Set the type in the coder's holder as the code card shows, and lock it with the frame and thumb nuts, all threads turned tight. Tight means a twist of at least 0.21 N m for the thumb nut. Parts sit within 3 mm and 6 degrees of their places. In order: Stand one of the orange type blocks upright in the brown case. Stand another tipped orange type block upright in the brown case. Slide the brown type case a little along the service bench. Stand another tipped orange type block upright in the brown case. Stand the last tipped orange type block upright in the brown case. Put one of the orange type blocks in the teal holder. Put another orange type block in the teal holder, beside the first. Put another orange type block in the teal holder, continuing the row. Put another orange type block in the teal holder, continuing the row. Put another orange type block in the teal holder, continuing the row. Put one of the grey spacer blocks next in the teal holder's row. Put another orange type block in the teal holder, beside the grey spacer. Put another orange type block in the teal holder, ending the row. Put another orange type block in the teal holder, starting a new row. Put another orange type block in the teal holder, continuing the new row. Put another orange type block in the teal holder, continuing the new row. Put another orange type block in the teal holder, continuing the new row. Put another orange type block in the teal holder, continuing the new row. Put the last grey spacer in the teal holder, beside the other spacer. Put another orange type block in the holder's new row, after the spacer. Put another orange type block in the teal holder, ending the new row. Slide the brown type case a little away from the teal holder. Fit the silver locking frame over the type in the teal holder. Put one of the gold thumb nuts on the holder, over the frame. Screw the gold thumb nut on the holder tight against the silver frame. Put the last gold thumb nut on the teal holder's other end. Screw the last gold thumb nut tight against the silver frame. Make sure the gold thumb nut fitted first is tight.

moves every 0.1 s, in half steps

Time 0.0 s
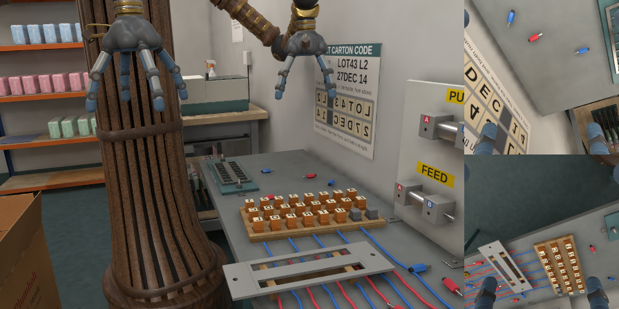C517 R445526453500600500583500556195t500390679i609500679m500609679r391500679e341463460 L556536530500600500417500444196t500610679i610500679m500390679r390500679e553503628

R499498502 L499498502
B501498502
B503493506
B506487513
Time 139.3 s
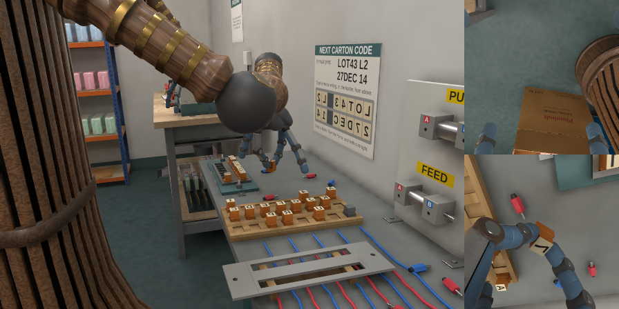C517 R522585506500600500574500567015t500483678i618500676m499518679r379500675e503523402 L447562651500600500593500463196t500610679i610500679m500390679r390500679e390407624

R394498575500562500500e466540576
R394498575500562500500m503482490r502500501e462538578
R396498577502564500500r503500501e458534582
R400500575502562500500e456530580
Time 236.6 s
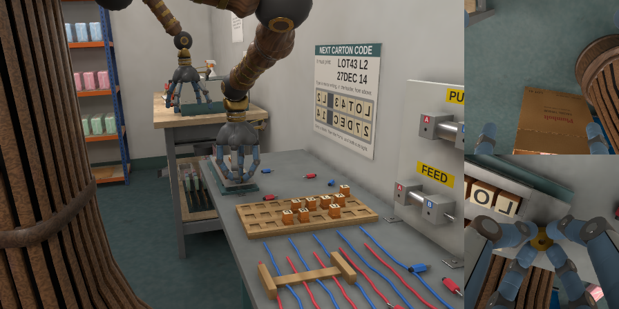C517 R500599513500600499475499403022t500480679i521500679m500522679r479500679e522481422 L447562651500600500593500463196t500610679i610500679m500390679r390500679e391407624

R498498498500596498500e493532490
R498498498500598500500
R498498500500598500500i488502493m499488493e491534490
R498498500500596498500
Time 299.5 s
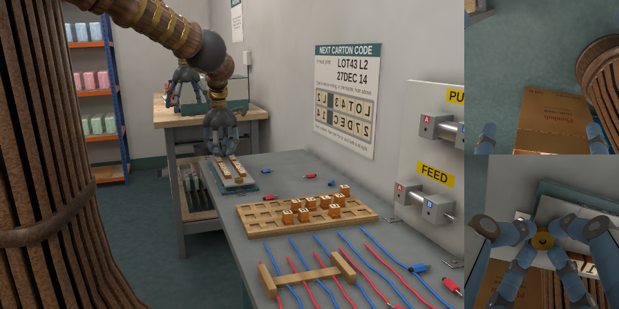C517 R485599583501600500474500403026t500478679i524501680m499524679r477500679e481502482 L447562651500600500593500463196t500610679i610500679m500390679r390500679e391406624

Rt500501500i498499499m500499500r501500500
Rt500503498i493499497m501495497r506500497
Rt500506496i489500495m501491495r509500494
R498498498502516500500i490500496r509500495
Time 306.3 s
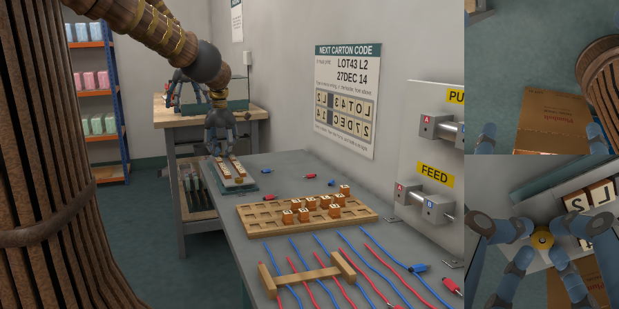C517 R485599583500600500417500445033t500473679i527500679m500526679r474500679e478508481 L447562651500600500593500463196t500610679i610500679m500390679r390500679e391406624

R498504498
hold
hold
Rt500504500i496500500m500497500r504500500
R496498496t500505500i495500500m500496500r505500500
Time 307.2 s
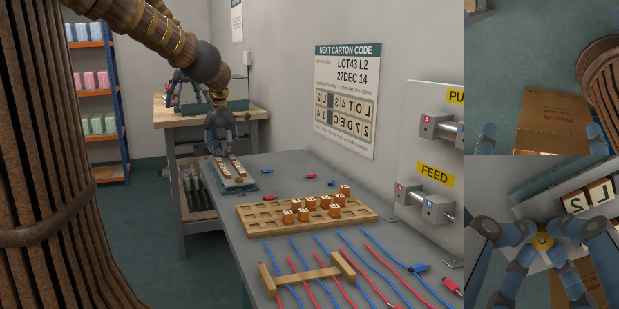C517 R485599583500600500412500452025t500478680i523499680m500523679r478501680e478508481 L447562651500600500593500463196t500610679i610500679m500390679r390500679e391406624

R498500496500562500500t500512493i482501490m500482490r518499489e490500507
R498500498502586500500t500516490i477501486m500477486r524499485
R496498498502596500500r523500487
R496498498500598500500t500514492i478500487r522500487
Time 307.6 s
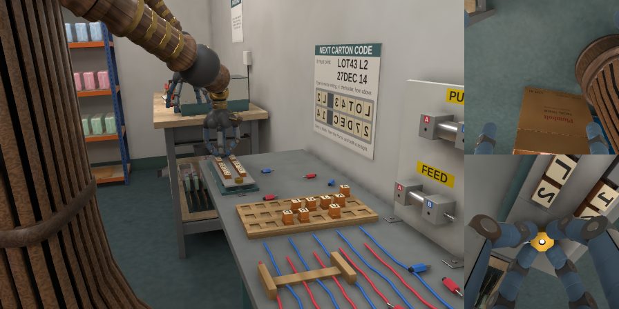C517 R485600583500600500401500514022t500480678i521500678m500521678r479500678e477510480 L447562651500600500593500463196t500610679i610500679m500390679r390500679e391406624

R496498498500596500500m501479488e485502511
R496498498500596500500m500479488r522498487
R498498498500598500500r521495488
R498498498500598500500
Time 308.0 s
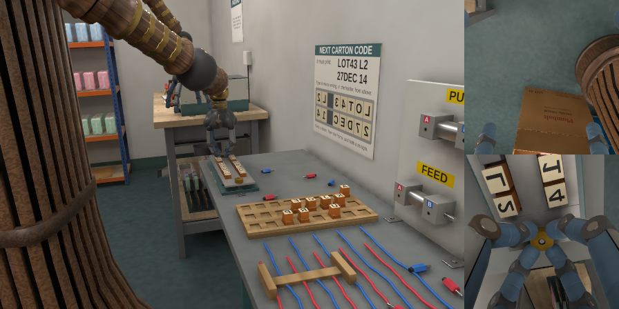C517 R485600583500600500437500578022t500480678i521499678m500521678r480503678e475513480 L447562651500600500593500463196t500610679i610500679m500390679r390500679e391406624

R498498498500596500500
R498498498500596498500
R496498498500596498500i478501488r521494488e486500509
R496498498502596500500
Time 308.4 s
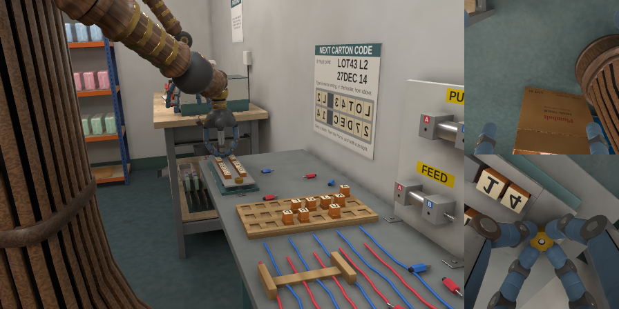C517 R485600583501600499506501600022t500479678i521499678m500521678r480503678e472515480 L447562651500600500593500463196t500610679i610500679m500390679r390500679e391406624

R498498498502598500500
R498498498502598500500
R496498498500582498500i478503488r521492488
R496498498500544498500
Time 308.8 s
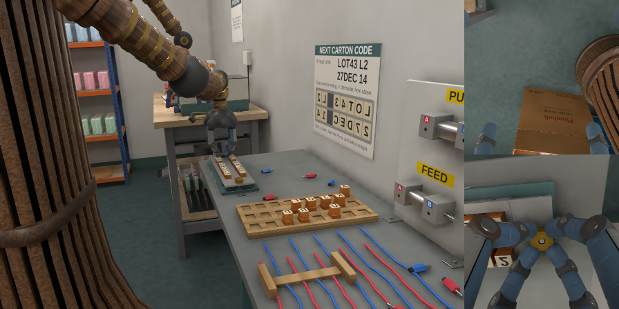C517 R485600583500600499565500576022t500479678i521498678m501521678r480503678e469517480 L447562651500600500593500463196t500610679i610500679m500390679r390500679e391406624

hold
Ri478505487r521490487
hold
R496498498500506498500
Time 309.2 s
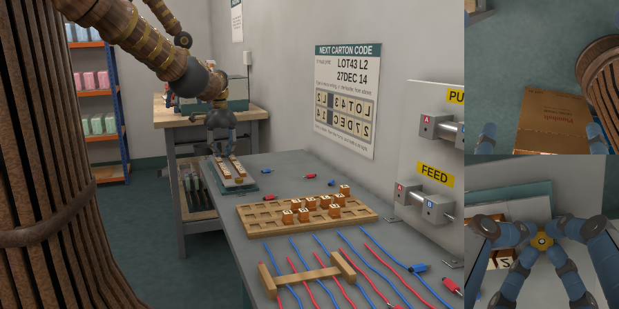C517 R485600583500600499566500575022t500479678i521498678m501521678r480503678e469517480 L447562651500600500593500463196t500610679i610500679m500390679r390500679e391406624

R496498498500522498500m498480488r520489487
R496498498502536500500
R498498498502540500500
R496498498500542498500i478506487r520488487e496492510
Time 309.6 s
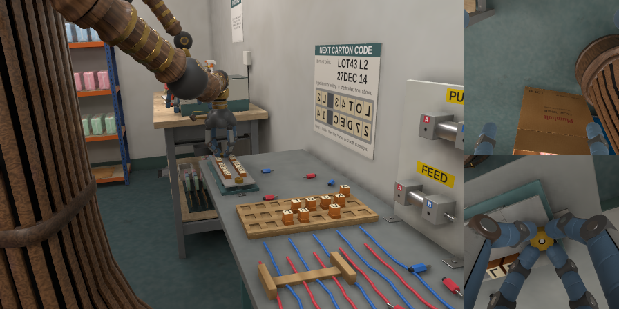C517 R485600583500600499583500556022t500479678i521498678m501521678r481503678e468518480 L447562651500600500593500463196t500610679i610500679m500390679r390500679e391406624

R496498500500542498500
R498498500500542498500r520487488
R496498498502542498500
R496498498502534498500
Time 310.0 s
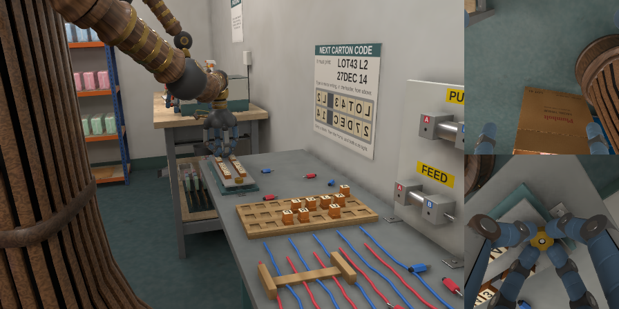C517 R485600583500600500596500529022t500479678i522498678m502521678r481503678e468518480 L447562651500600500593500463196t500610679i610500679m500390679r390500679e391406624

R498498500500518500500i478507487r520485488
Rt500516491i477508486m495479488
R496498500502504498500
Ri477510486m495480488
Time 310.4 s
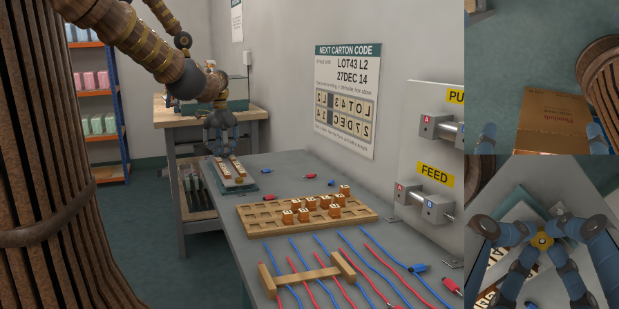C517 R485600583500600500597500524022t500479678i522497678m502521678r481503678e468519480 L447562651500600500593500463196t500610679i610500679m500390679r390500679e391406624

hold
R498498500500506498500
R498498500500514498500
R498498500500520498500t501516491i477511486m494479488
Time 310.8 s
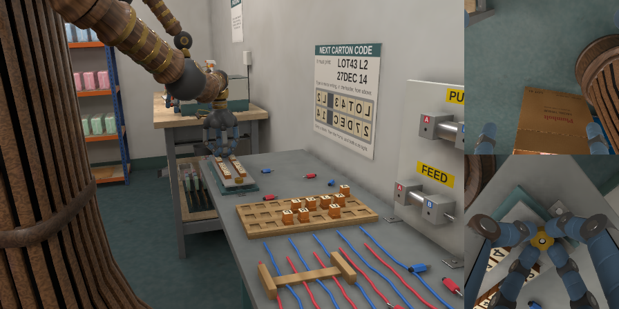C517 R485600583500600499598500519023t500479678i522497678m503521678r481503678e467519480 L447562651500600500593500463196t500610679i610500679m500390679r390500679e391406624

R498498500500522498500
R498498500502520500500
Rt501516491i477513486m492479488
R498498498500506498500
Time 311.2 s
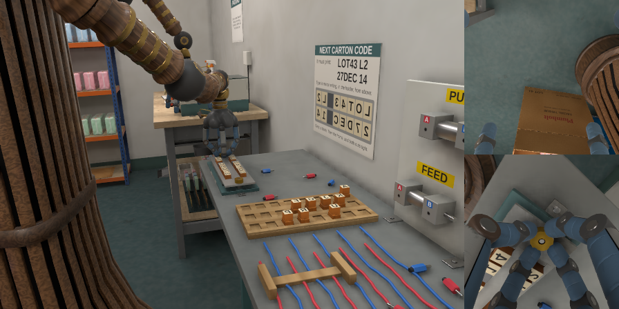C517 R485600583500600500600500510023t500479678i521497678m502521678r480504678e467519480 L447562651500600500593500463196t500610679i610500679m500390679r390500679e391406624

hold
Rt501516491i477514486
R498498498502506500500
R498498498502514500500
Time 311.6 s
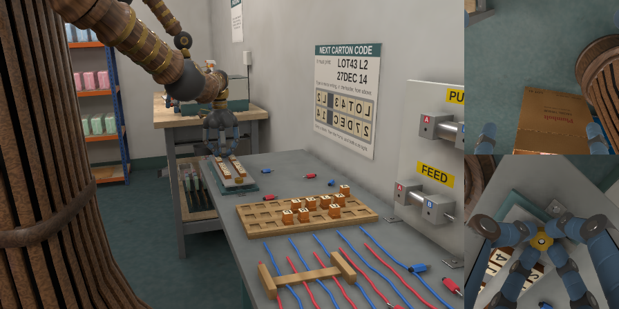C517 R485600583500600500600500507022t500478678i520503678m502520678r480504678e467519480 L447562651500600500593500463196t500610679i610500679m500390679r390500679e391406624

R498498498500522498500t501516491i477514486m491480488r521483487
R496500500500524498500t501517491i481503489m494482490r521484487
R494500498500520500500t501517491i481501489m496483490
hold
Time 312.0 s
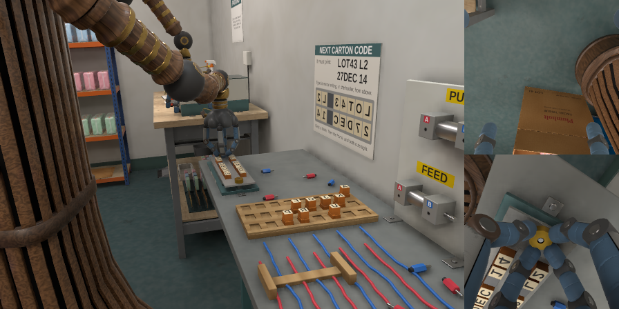C517 R485600583500600499600500494021t500478679i520505677m499519677r480504678e466519481 L447562651500600500593500463196t500610679i610500679m500390679r390500679e391406624

hold
R498498498500500500500t501517491i480501489m496484491
Rt501517490i480500489
hold
Rt501518490i481499489m497486492
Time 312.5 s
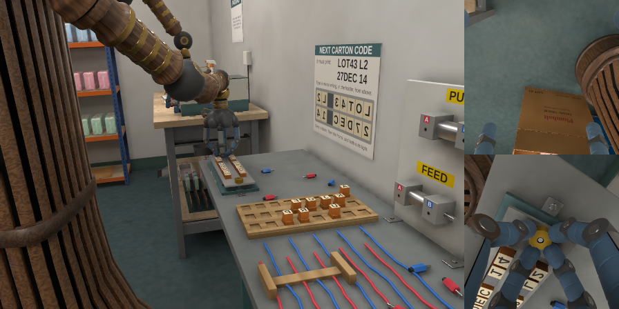C517 R486600583500600499600500495021t500478679i520504677m498518677r480504678e466519481 L447562651500600500593500463196t500610679i610500679m500390679r390500679e391406624

R498498498500500500500
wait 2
Rt501519490i481498489m498487493
hold
Rt500511494i489498494m499493496r513492493
Rt500501500i499500500m500499500r501499500
Rt500499500i501500500m500501500r499500500
Rt500499500i501500500m500501500r498499500
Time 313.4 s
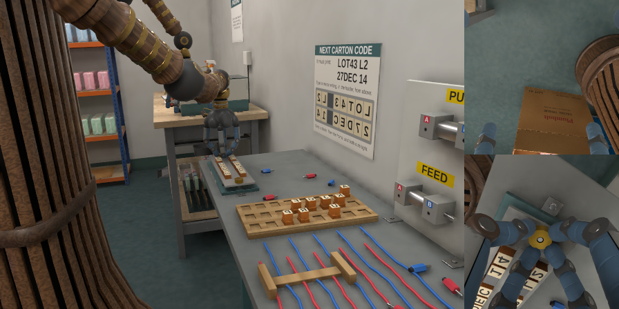C517 R486600583499600499600501495024t500476680i521504678m499520677r478505679e466519481 L447562651500600500593500463196t500610679i610500679m500390679r390500679e391406624

Rt500498499i502500499m500502499r498499499
Rt500497499i502500499m500502499r498498499
Rt500497500i503500500m500503500r497499500
Rr498499500
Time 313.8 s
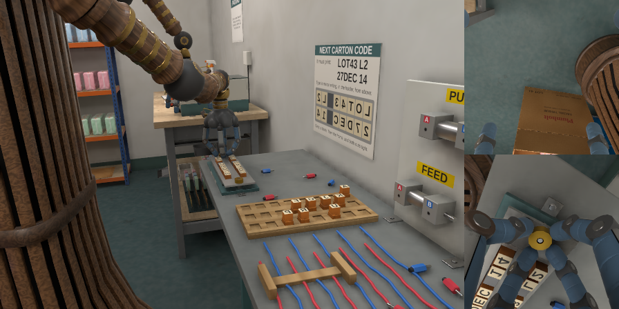C517 R486600583500600499600500495030t500473679i524504677m499523677r475504678e466519481 L447562651500600500593500463196t500610679i610500679m500390679r390500679e391406624

hold
R498498496
Rt500499500
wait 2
R496494498500502498500
R494492498500498498500
R494494498500462500500t500501500i501499500m500501500r498499500
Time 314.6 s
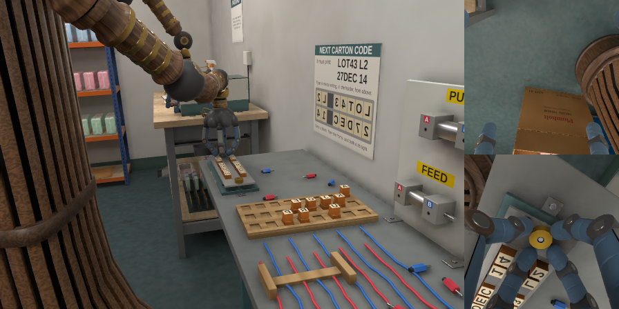C517 R485599583500600499600500495031t500472679i524504678m499523677r475504678e466519481 L447562651500600500593500463196t500610679i610500679m500390679r390500679e391406624

R496498498500422500500i502497501m501503501r498497500
R498498498500406500500i502497501r498497501
R498496498500406500500m501503502
R498500498500436500500
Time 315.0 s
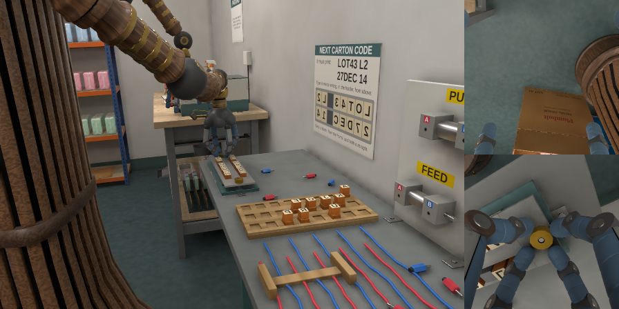C517 R485599583501600500582499557033t500473679i526501678m500526678r473501679e468518480 L447562651500600500593500463196t500610679i610500679m500390679r390500679e391406624

R498506496i501499500r500499500
hold
R496500498500500500500
hold
Rt500499500
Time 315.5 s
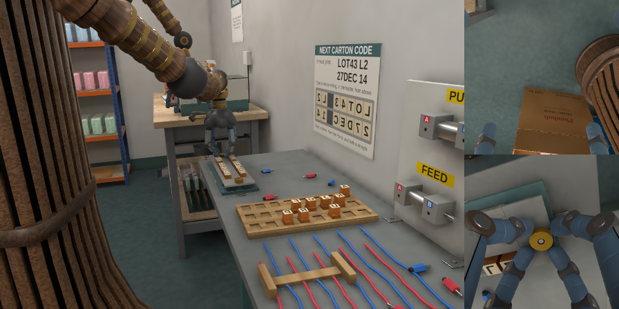C517 R485600583501600499576500565034t500473679i527500678m500527679r473500679e468518481 L447562651500600500593500463196t500610679i610500679m500390679r390500679e391406624

R498500496t500501500i499500500m500498500r502500500
Rt500505500i496500500m500495500r505500500
R496500494r505500500
Rt500505500i496500500m500495500r505500500
Rt500505500i496500500m500495500r505500500
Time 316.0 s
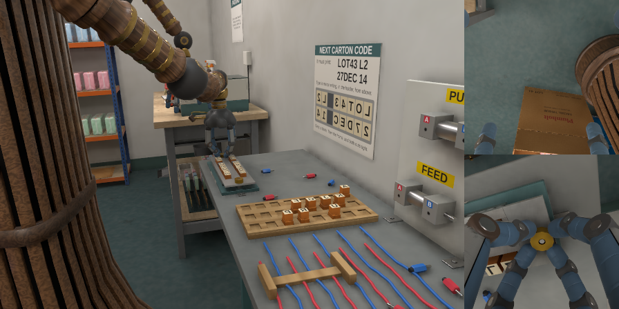C517 R485600583501600500576500565025t500478679i523500679m500523679r477500679e468518480 L447562651500600500593500463196t500610679i610500679m500390679r390500679e391406624

R498500496500508500500t500500501i496500500m500500499r506500500
R496502496500518500500t500499499i498500500m500500499r501500499
R496502498500522500500t500506496i493500496m500490495r508500495
R496502498500522500500t500513494i484500491m500481491r517499490
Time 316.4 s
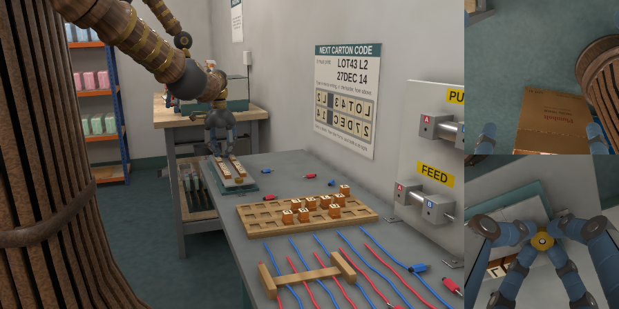C517 R485600583501600499582500557024t500479678i522500679m500522679r479501679e468518480 L447562651500600500593500463196t500610679i610500679m500390679r390500679e391406624

R498500496500516500500t500517491i477501486m500475486r525499485
hold
Rm498476486r523498486
Rr522497487
R496498498500502500500i478502487
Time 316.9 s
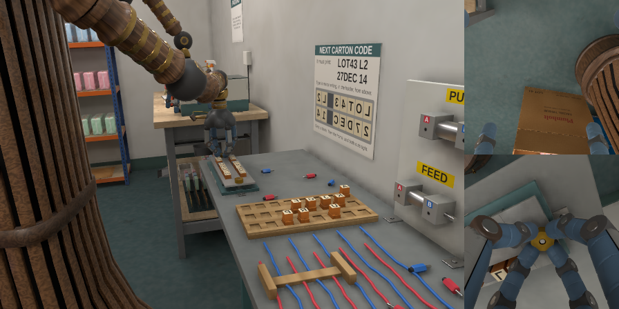C517 R485600583501600499586500552021t500481678i521499678m502521678r481502678e468519480 L447562651500600500593500463196t500610679i610500679m500390679r390500679e391406624

R496498498500508500500
R496498498502514500500
R496498498502518500500
R498498498500518500500i478504487m496476486r522496487e499488510
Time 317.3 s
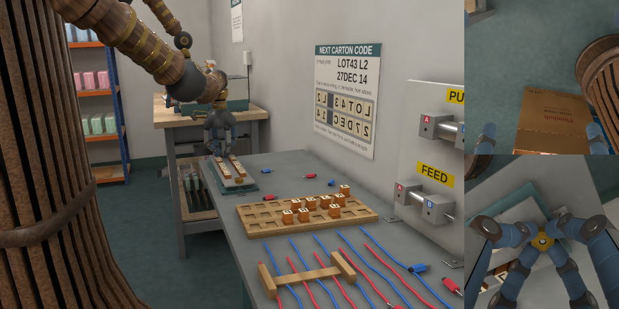C517 R485600583501600500590499544021t500481678i521498678m503521678r481503678e467520480 L447562651500600500593500463196t500610679i610500679m500390679r390500679e391406624

R496498498500512500500
R498498498500506500500i478506487m493476486r522494487
hold
hold
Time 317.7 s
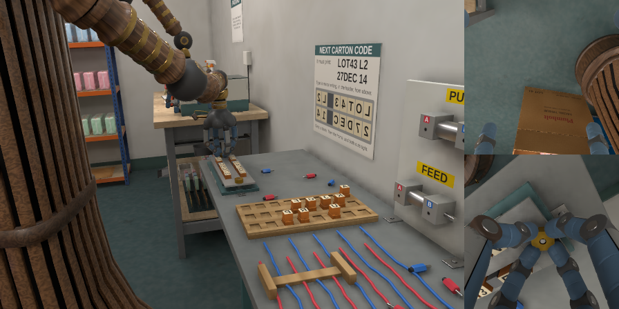C517 R485600583501600500592500539021t500481678i521497678m504521678r481503678e468519480 L447562651500600500593500463196t500610679i610500679m500390679r390500679e391406624

R496498498500510500500i478507487m492476486r521493487
R496498498500518500500
R498498498500520500500i478508488m491476486r521492488
R498498498500518500500
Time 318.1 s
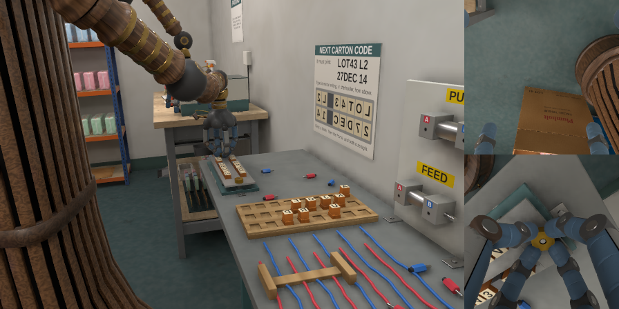C517 R485600583501600500595500531021t500481678i521497678m505521678r481504678e468519480 L447562651500600500593500463196t500610679i610500679m500390679r390500679e391406624

R498498498500514500500i479510488m489475486r521490488
hold
Rt501516491i478511487m487475485r521488487
hold
Rt501512493i483504491m495480489r516496491
Rt500504498i494503497m496493497r506497497
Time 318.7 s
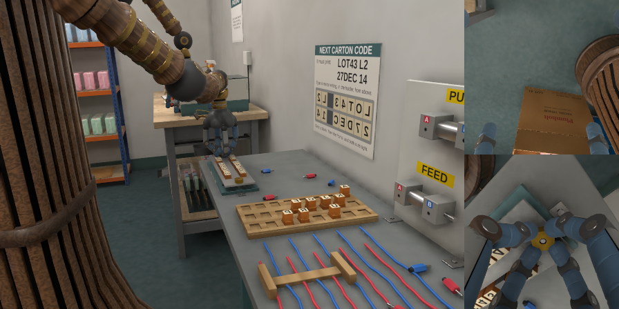C517 R485600583500600499596500527021t500480678i521496678m505521678r481505678e467519480 L447562651500600500593500463196t500610679i610500679m500390679r390500679e391406624

Rt500499500i501500500m500501500r499500500
Rt500499500i501501500
R496500500t500499500i502501500m499502500r498499500
Rt500498500i502501500m499502500r498499500
